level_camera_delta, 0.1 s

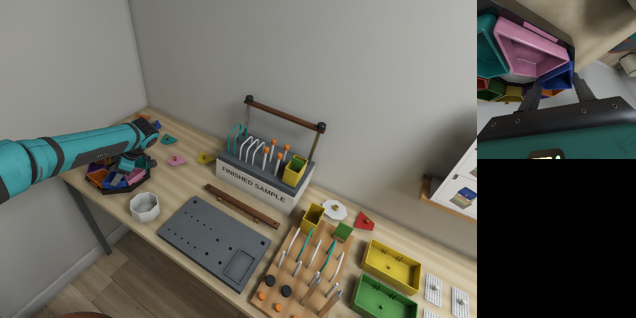R -402 709 642, -55 82 -12, 20 0 -98, 58. Base. Camera 764, 5 68 73, 100 -7 0

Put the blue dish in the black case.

R501507500500500500490
